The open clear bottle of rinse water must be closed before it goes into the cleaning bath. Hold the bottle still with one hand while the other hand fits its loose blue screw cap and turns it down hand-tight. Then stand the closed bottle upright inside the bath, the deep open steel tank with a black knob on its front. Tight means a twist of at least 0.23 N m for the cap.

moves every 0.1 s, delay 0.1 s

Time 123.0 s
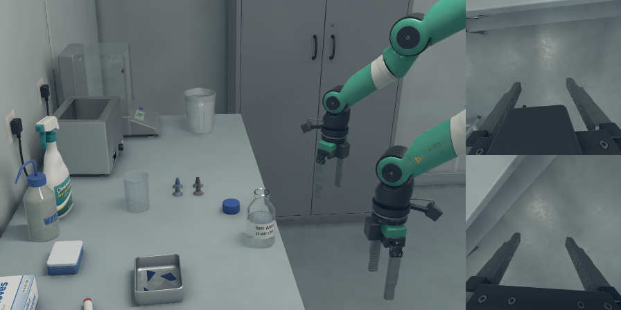C522 R564656575499600501569500573080e600548555 L574656474500600500490500600080e609548455

hold
R500497500 L500497500
R500490500e500490500 L500490500e500490500
R500481500e499480500 L500481500e499480500
R500474500e499473501 L500474500e498472501
R500472500e501473500 L500472500e501473500
R500477500e501478499 L500476500e501478499
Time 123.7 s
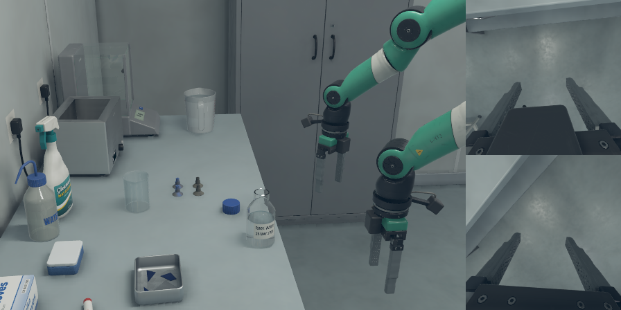C522 R564651575499600501569500573080e599543555 L574651474500600500490500600080e609543455

R501485500e501487499 Le502487499
hold
L500498500
hold
R499500500
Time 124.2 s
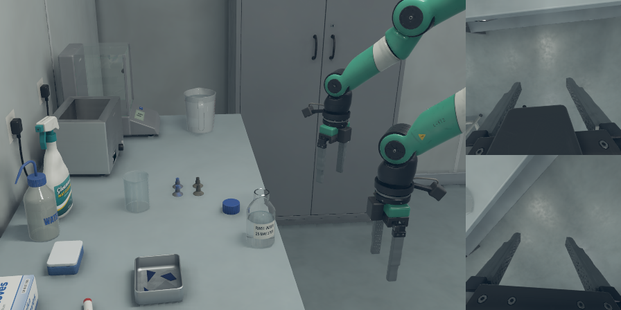C522 R565645575499600501569500573080e600537555 L574645474500600500490500600080e609538455

hold
hold
R490505495502505504500 L495507502502504504500
R481510490503510507500 L490514504504507508500
R478513483503512510500e523538472 L490517502505509510500e531541481
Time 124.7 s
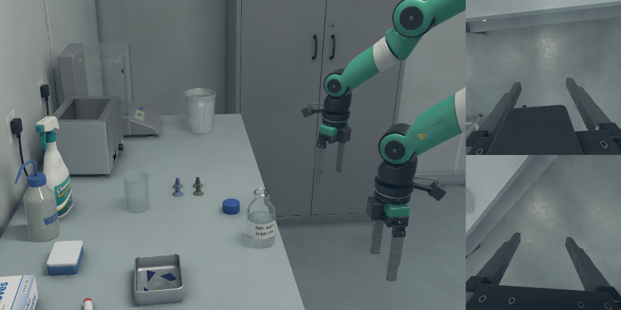C522 R564645575498600501569501572080e600538554 L574645474499600500491499600080e609538454

R481512478502510510500 L492515500505508511500
R484510475502509509500 L495512499504508510500
R485509473502508509500 L497510498504508510500
R486510464501508510500 L499509497504509511500
R489512451500508511500 L503507493504510513500
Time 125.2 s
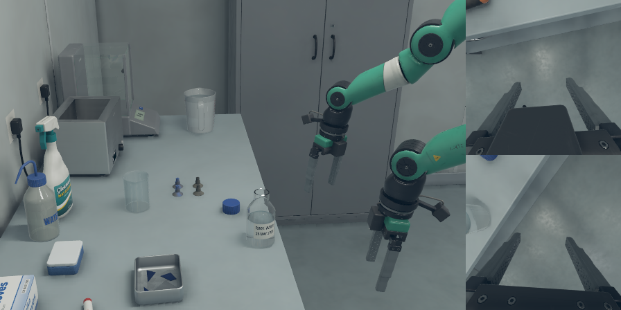C522 R556650567486599506578507562080e608551544 L571651474486599507503493600080e621552448

R497512438498507511500 L508504489504510514500
R503510431497506511500 L512500486504510514500
R512508429495504510500 L515496484503509513500
R519506430494502509500 L518492483502509512500
R527504432494500507500 L520489482501508511500
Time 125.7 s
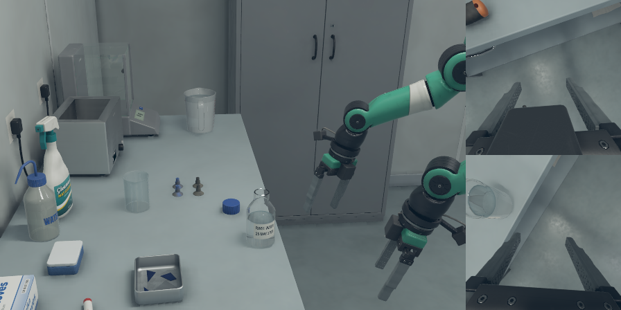C522 R555654544473596506582520554080e622562530 L574652470471595515518490598080e639564437

R533502434494499506500 L522486482501507511500
R539500437493498505500 L523484481501507510500
R544498441493497504500 L524482481500506510500
R549496445492496503500 L525479481500506509500
R554494449492495502500 L526476481499506509500
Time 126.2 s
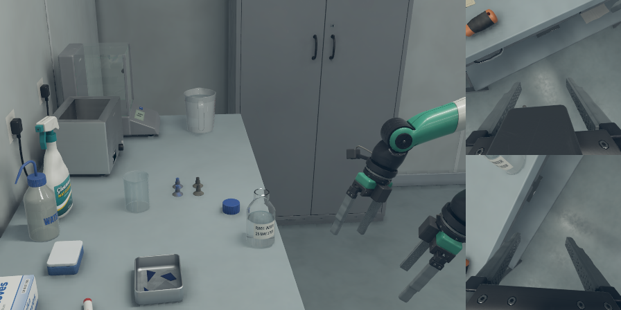C522 R568655518465594498580531552080e643568523 L582647463459589519529493595080e658568427

R558492454492494501500 L527474480499505509500
R561490459493493500500 L528472480499505509500
R559490467493493500500 L526473482499504508500
R553490475494493499500 L523475485499504507500
R539492484 L516481489
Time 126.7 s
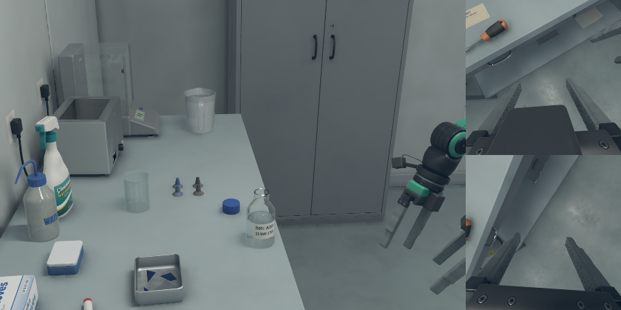C522 R591651500464592487575537555080e664568528 L593637455451584522537498593080e677567419

R523495491497496499500
hold
hold
hold
R500500500500500500500
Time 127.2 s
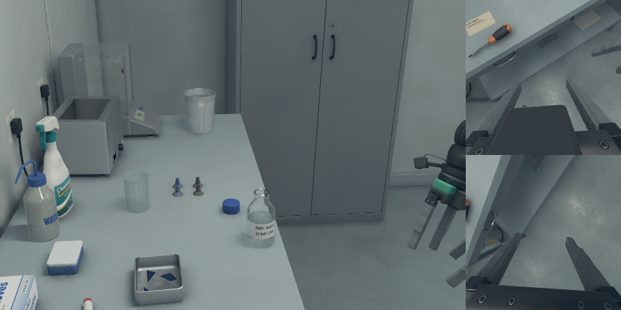C522 R601649496466592481573539557080e671566533 L597632453448582522539500592080e684565416

hold
hold
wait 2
B501496503
B502490507
L500500501 B503483511
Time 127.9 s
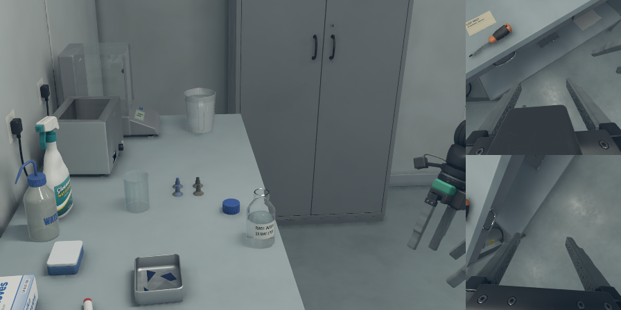C522 R601649496466592481572539557080e670566534 L597632453448582522538500592080e684565416

B505476516
B507470521
B508463525
B509458528
B510452532
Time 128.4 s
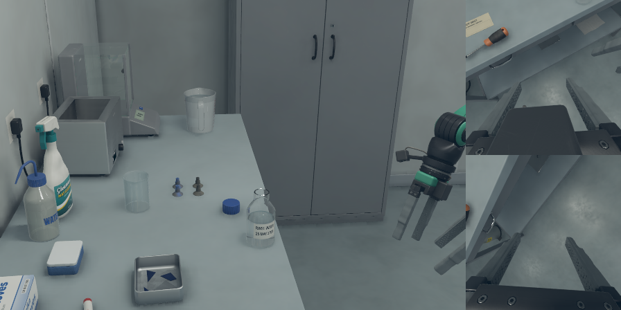C522 R594649507467592479568539562080e662566547 L594632464446582518532500595080e683565431

B512448536
B513443539
B514439541
B515435544
B516433546
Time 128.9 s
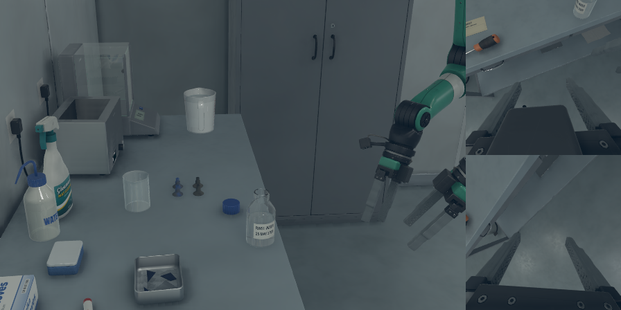C522 R580649526470592475559539571080e642566575 L586632483444582511518500598080e679565462

B517431548
B518429549
B518427549
B517427549
B517428550
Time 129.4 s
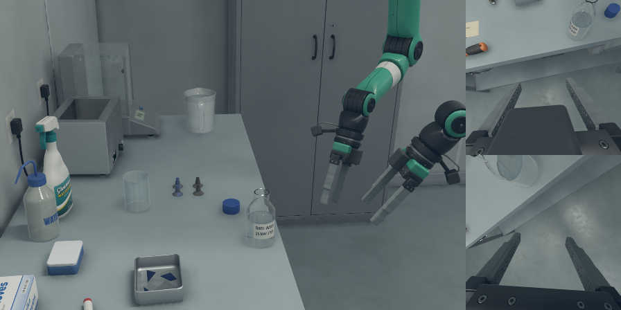C522 R557649547475592470545539580080e611566606 L571632506443582501500500600080e666565501

B517429550
B517430548
B516432546
B516435544
B515438542
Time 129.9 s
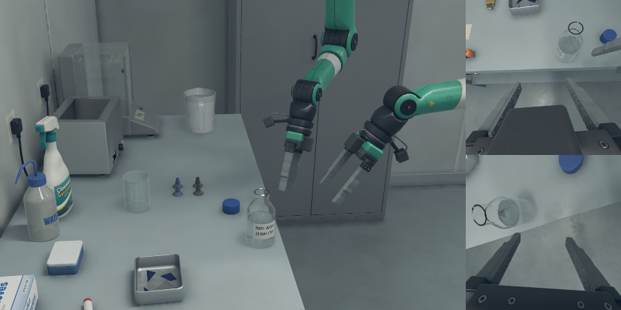C522 R532649564481592466530539587080e574566631 L553632526444582490483500599080e647565538

B513442540
B512446537
B511451533
B510457529
B508463526
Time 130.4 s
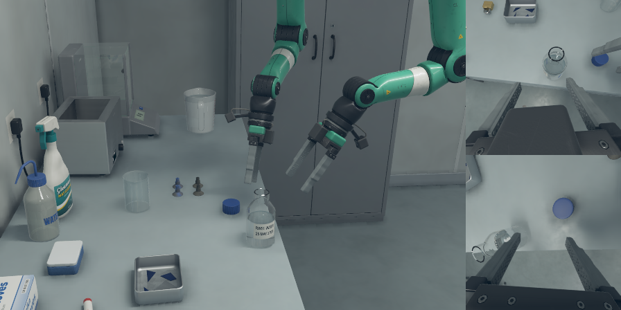C522 R511649573486592464518539590080e542566646 L536632538446582483469500595080e627565565

B507468522
B505474517
B504481513
B502488508
hold
